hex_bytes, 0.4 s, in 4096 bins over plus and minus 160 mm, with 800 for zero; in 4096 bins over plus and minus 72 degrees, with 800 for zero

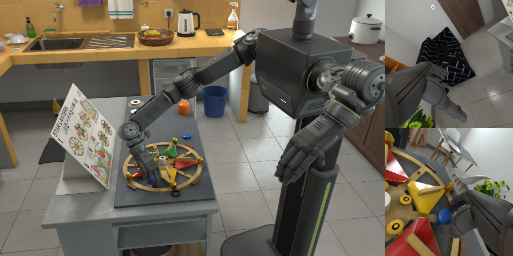R -155 794 933, 0 100 0, 72 0 -69, 30, tips 13 17 104, 20 60 105, 5 60 105, -9 36 47, -18 35 43. L 214 404 505, 0 100 0, 93 0 36, 81, tips 13 10 103, 18 -89 104, 3 -90 105, -11 -90 102, -24 -88 86. Base. Camera 830, 0 52 85, 100 0 0

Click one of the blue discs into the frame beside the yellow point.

7FF803875800800800D1D8018157ED7FC7DD7FA7FE7F27F88008008008008008008018087FD800800800000800800800800800800800800800800800800800800800800800800
